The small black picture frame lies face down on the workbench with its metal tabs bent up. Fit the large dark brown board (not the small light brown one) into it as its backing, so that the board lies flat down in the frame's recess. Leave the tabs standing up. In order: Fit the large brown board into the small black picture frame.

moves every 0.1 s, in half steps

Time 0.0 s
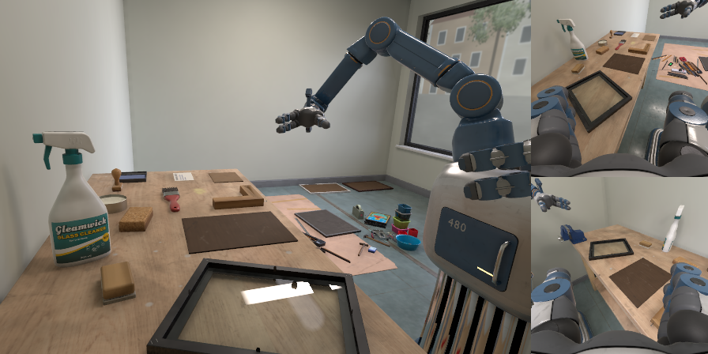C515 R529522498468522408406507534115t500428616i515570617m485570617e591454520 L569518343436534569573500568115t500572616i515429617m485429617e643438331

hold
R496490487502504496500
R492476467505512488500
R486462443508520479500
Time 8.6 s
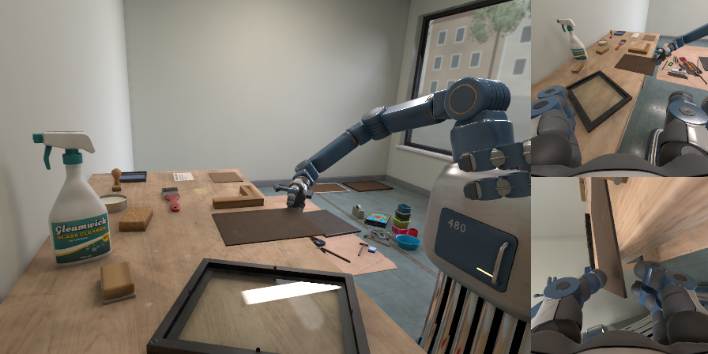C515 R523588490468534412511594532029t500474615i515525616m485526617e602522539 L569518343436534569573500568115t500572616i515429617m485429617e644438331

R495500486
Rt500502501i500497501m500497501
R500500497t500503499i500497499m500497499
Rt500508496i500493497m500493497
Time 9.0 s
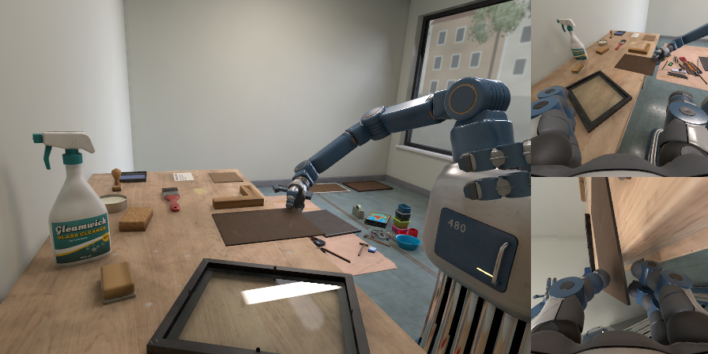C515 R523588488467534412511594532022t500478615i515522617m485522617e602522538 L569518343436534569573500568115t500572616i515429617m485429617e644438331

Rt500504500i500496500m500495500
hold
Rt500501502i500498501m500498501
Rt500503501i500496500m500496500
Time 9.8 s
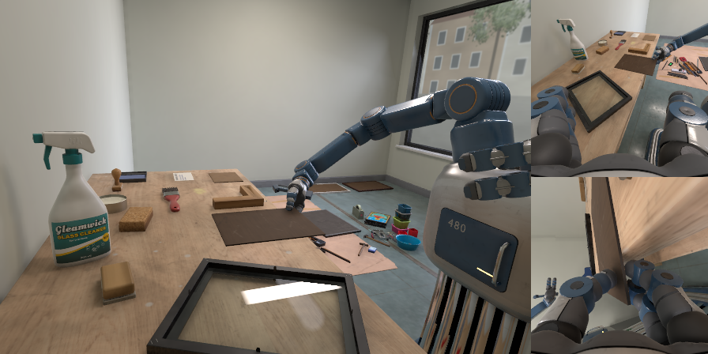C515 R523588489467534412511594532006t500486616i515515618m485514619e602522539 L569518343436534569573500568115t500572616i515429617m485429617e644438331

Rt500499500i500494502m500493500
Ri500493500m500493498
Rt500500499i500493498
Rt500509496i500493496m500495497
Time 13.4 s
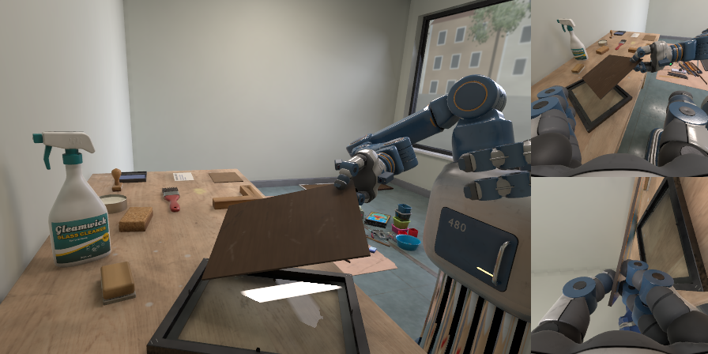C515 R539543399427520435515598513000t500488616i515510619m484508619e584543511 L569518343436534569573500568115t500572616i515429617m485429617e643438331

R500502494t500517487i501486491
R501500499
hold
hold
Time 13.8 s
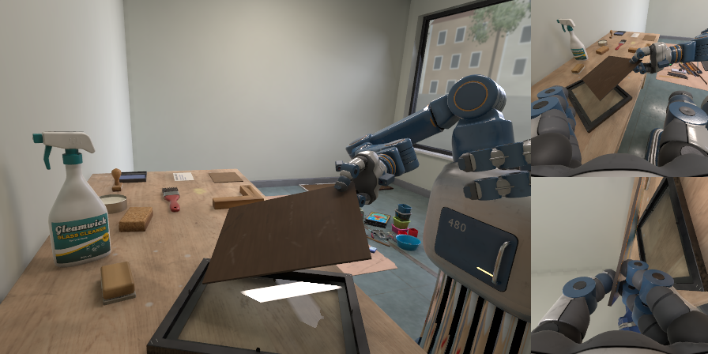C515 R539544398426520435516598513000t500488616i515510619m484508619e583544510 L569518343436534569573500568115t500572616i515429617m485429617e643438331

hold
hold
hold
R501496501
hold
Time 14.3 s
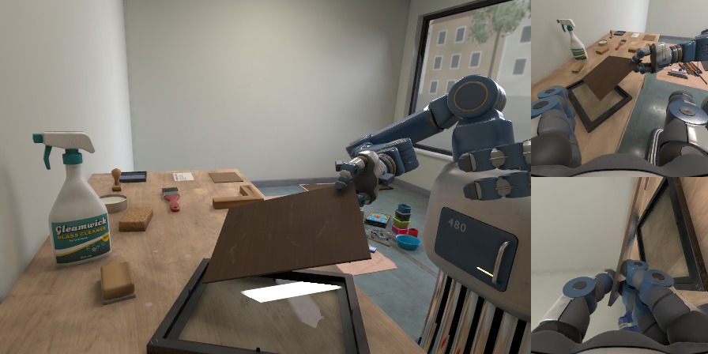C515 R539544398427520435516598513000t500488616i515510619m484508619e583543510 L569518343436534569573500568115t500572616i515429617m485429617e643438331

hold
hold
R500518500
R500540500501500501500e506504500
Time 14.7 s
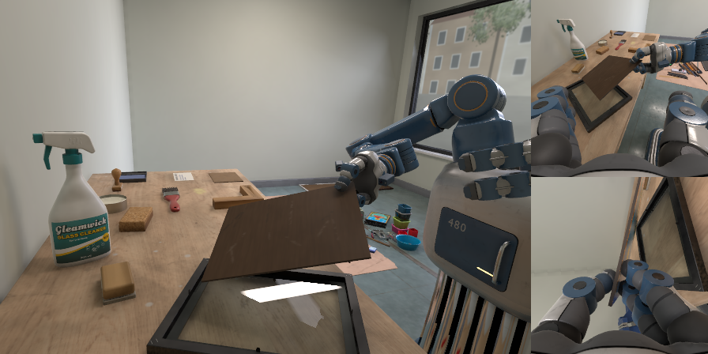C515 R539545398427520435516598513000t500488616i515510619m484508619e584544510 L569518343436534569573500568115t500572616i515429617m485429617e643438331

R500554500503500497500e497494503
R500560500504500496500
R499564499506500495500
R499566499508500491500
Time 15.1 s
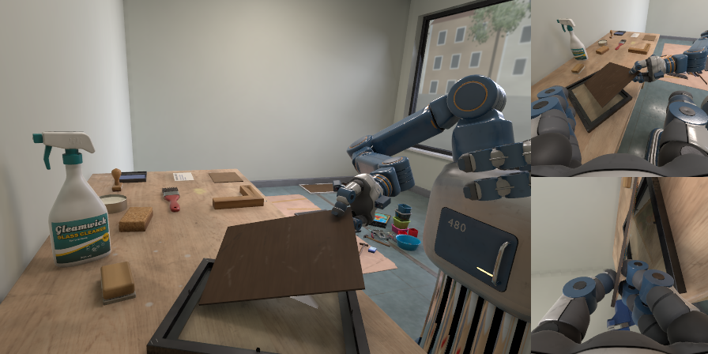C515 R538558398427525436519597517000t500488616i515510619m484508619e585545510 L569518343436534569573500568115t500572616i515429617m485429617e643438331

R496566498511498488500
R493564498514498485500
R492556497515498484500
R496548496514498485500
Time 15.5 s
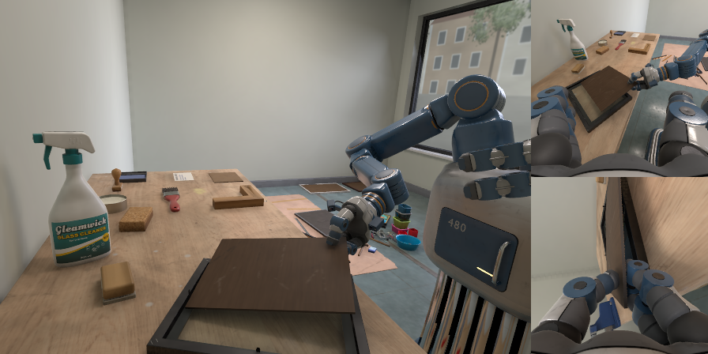C515 R537572397432539438529592526000t500490615i515510619m485509619e582544508 L569518343436534569573500568115t500572616i515429617m485429617e643438331

R497536497511500488500
R497524500511500488500t500511492i501489494m501489493
R497514500512500486500t500504498i500496498m500496498
R499504499511500488500t500499500i500501498m500500498
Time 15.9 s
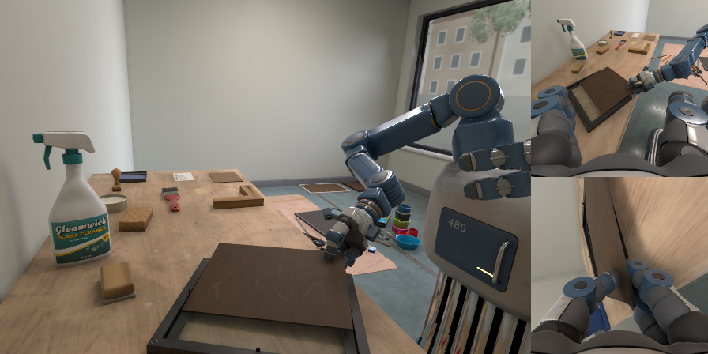C515 R536578397436550442537587534000t500490614i515510619m485511620e577540505 L569518343436534569573500568115t500572616i515429617m485429617e643438331

R500500500507500493500t500498500i500502497m500501496
Rt500497500i500503498m500501497
Rt500497500i500504499m500503499
Rt500493501i500507500m500505499
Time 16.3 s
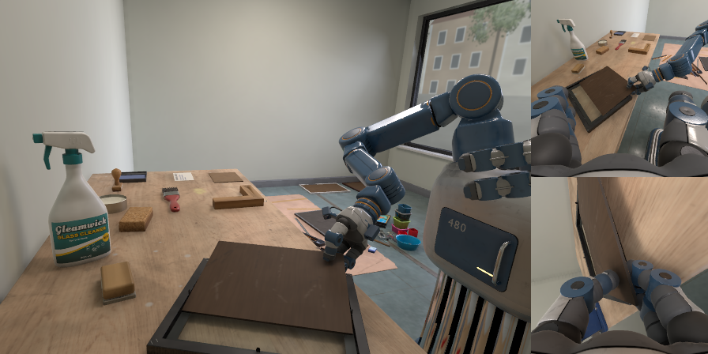C515 R536578397437554444540584537003t500488614i515513617m485514618e575538504 L569518343436534569573500568115t500572616i515429617m485429617e643438331

Rt500491501m500507499
Rt500493501m500505498
Rt500496501m500503499
Rm500501500
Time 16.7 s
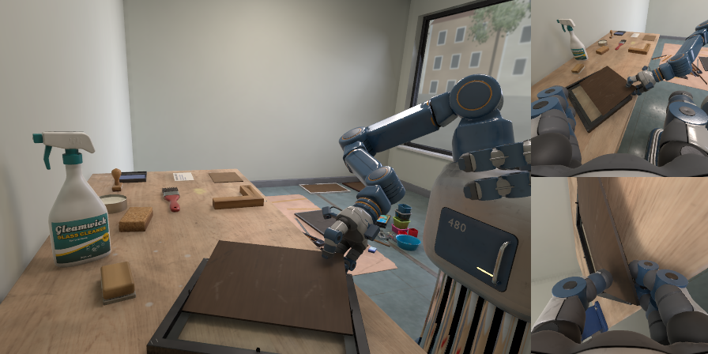C515 R536578397437554444540584537018t500480616i515519617m485520617e575538504 L569518343436534569573500568115t500572616i515429617m485429617e643438331

hold
hold
R500500518500500497500
R495500539502502496500
R482496551506504492500
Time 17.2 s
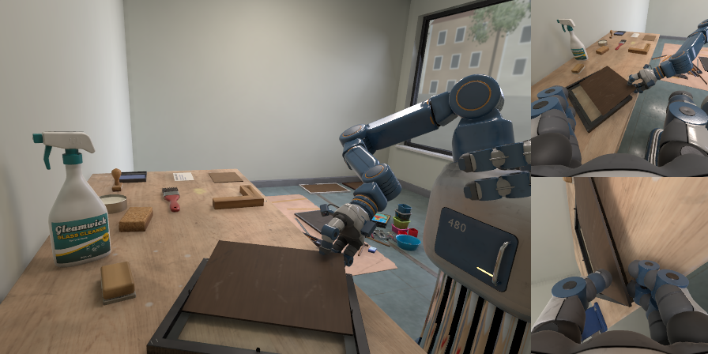C515 R535578403438556445542583537018t500479616i515519617m485520617e576536507 L569518343436534569573500568115t500572616i515429617m485429617e643438331

R466494555511502488500
R447494545515502484500
R430492533518504478500
R423486518521506476500
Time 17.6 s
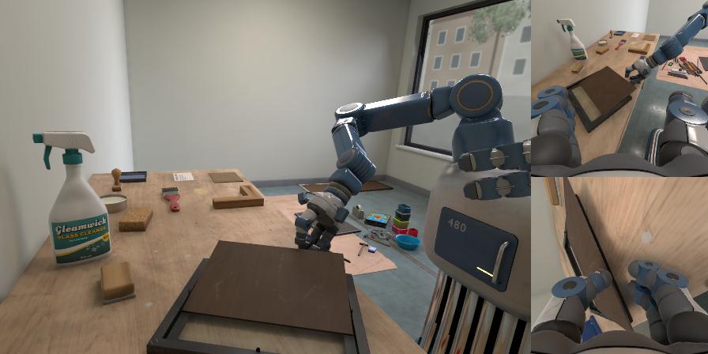C515 R522577411446570454554571545018t500479616i515519617m485520617e570519510 L569518343436534569573500568115t500572616i515429617m485429617e643438331

R423484507521506476500
R439488495517504477500e461432438
R458494486514504482500
R477498480509502489500
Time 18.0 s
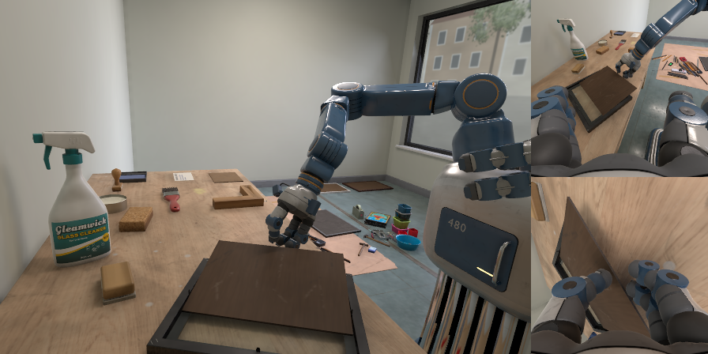C515 R511575410455582464564558551018t500479616i515519617m485520617e561503497 L569518343436534569573500568115t500572616i515429617m485429617e643438331

R489498472
R493500466
R494500463
R494500460
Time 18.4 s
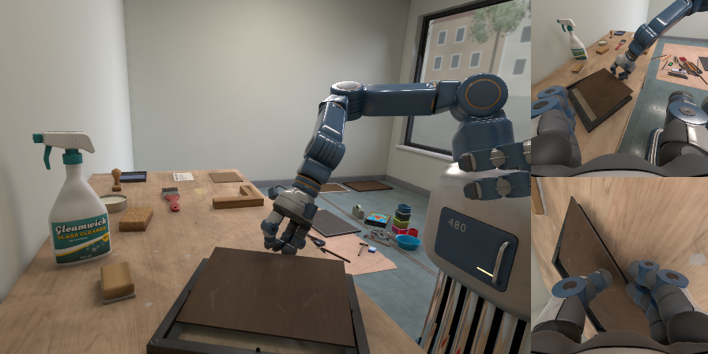C515 R508575402457583465565556552018t500479616i515519617m485520617e559503489 L569518343436534569573500568115t500572616i515429617m485429617e643438331

R494500460
R495500464
R497500470
R498504477
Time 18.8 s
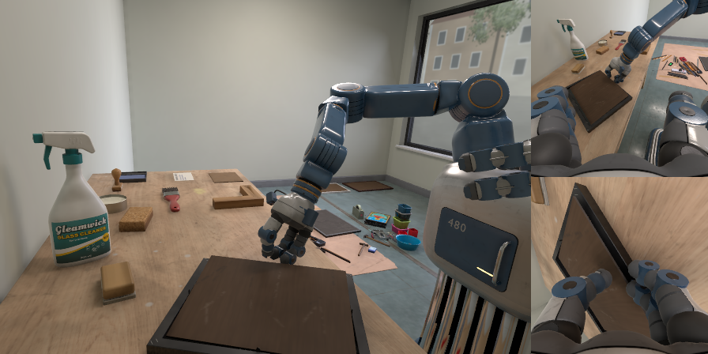C515 R507575394457583465565556552018t500479616i515519617m485520617e557504482 L569518343436534569573500568115t500572616i515429617m485429617e643438331

R498504483
R498502486
R498502489
Rm499499500
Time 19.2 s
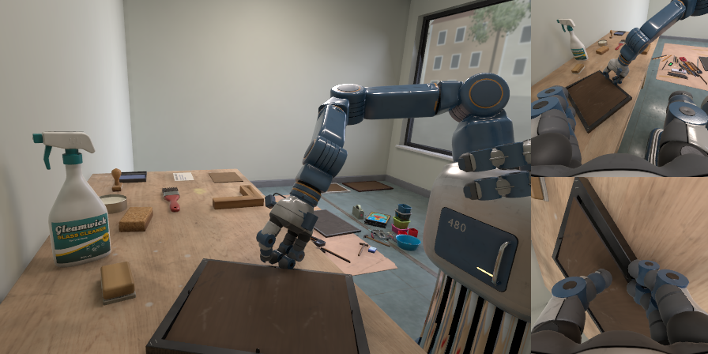C515 R507576392457583465565556552018t500479616i515519617m486520618e557505479 L569518343436534569573500568115t500572616i515429617m485429617e643438331

Rm498499500
hold
Rm498499500
hold
R503492500
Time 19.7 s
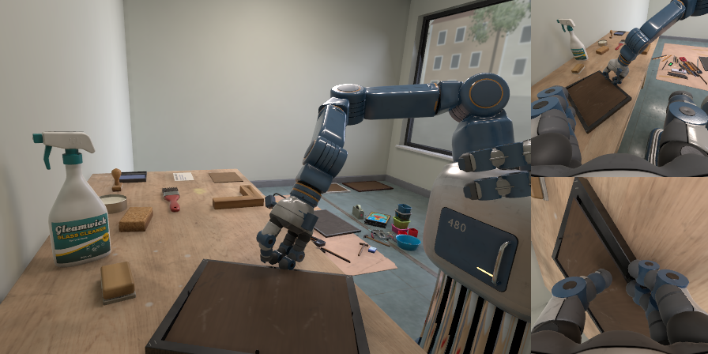C515 R507576392457583465565556552018t500479616i515519617m485520618e557505479 L569518343436534569573500568115t500572616i515429617m485429617e643438331

R507478505m498499499
R512460511499500501500t500495500i500505500m498504499e503480524
R522446518t500489500i500510500m499511499e504472531
R530440524498500504500t500485500i500515500m500516500
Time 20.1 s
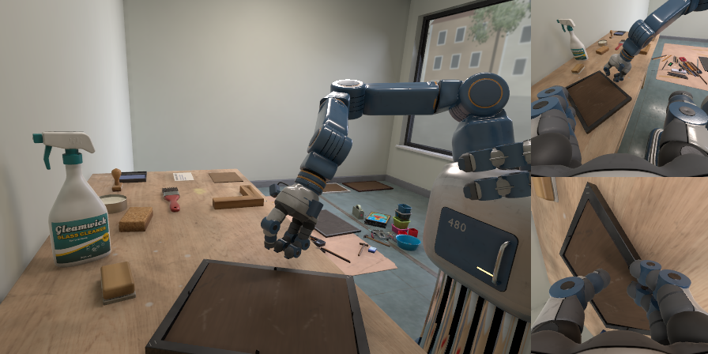C515 R509568394456583465565556551025t500475616i515523617m483523617e557501483 L569518343436534569573500568115t500572616i515429617m485429617e643438331

R537434529497500505500t500482500i500516500m501517500
R541438533497500503500t500481500i500518500m501519500
R539444532497500503500t500480500i500521500m501520500
R537454529496500504500t500480500i500522500m501521500
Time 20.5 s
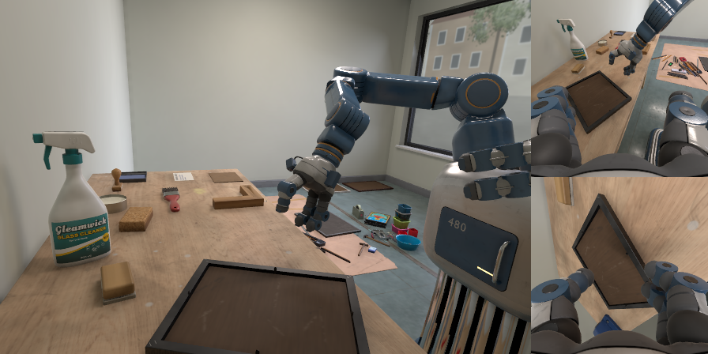C515 R518555401453580463563560550065t500455616i515542618m484543617e560491493 L569518343436534569573500568115t500572616i515429617m485429617e643438331

R530466521t500480500i500519500m501521500e514486533
R519480515499500501500t500481499i500521499m500520499e509494519
R509490508t500486499m500515499
Ri500510499
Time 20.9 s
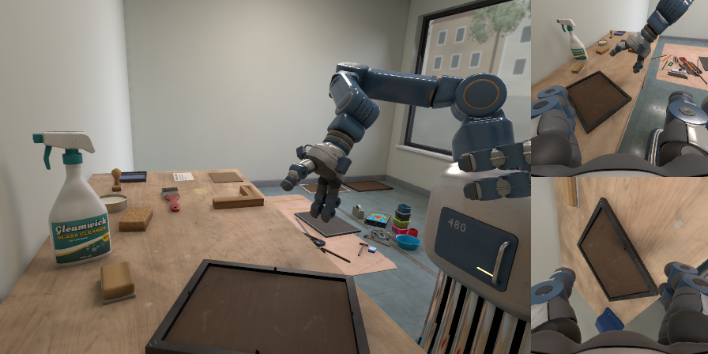C515 R522550404452579462562562549106t500434616i515563618m485564618e562488499 L569518343436534569573500568115t500572616i515429617m485429617e643438331

Rt500497500i500505499m500505500
Rt500498500
hold
hold
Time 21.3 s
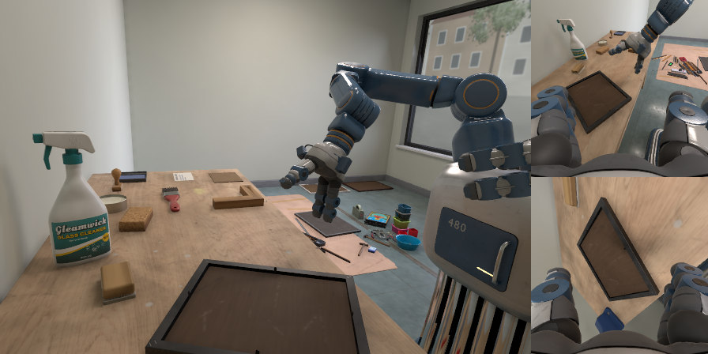C515 R522550404452579462562561549115t500428616i515570617m485571617e562488499 L569518343436534569573500568115t500572616i515429617m485429617e643438331

hold
hold
hold
hold
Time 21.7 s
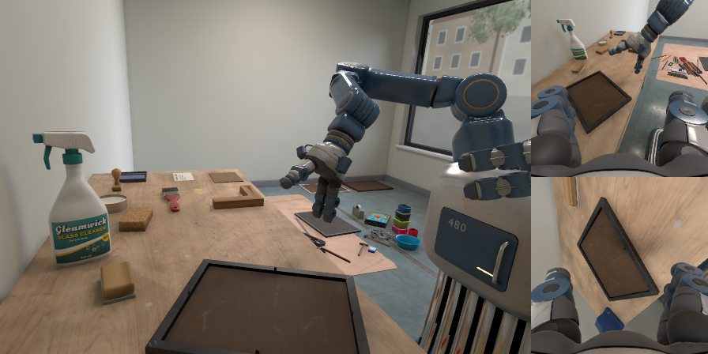C515 R522550404452579462562561549115t500428616i515570617m485571617e562488499 L569518343436534569573500568115t500572616i515429617m485429617e643438331

hold
hold
hold
hold
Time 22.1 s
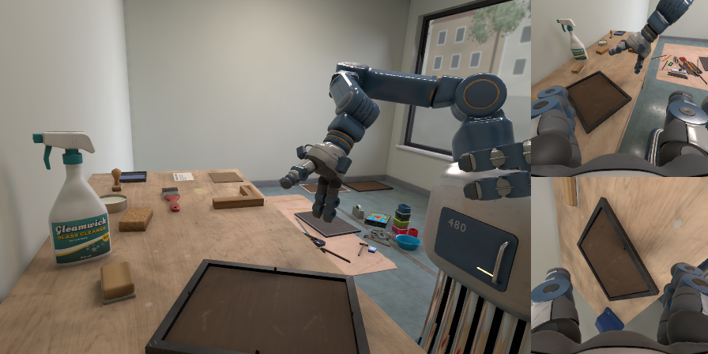C515 R522550404452579462562561549115t500428616i515570617m485571618e562488499 L569518343436534569573500568115t500572616i515429617m485429617e643438331

done
